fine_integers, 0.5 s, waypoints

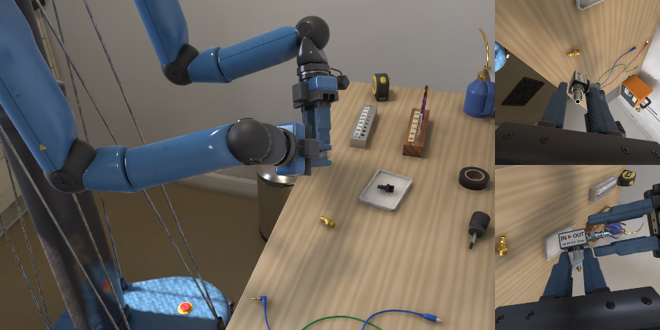R 533 62 145, 40 73 -55, -17 65 74, 20. L 511 104 151, 23 -62 -75, 70 -43 57, 30. Camera 735 -799 769, -32 74 -59, 94 35 -6
53304,6216,14455,211,24352,11583,1977,51145,10438,15054,21866,10315,-868,3029

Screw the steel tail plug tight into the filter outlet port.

53234,6403,14455,-96,24418,11310,45,49993,16410,19054,21861,10325,-869,4826
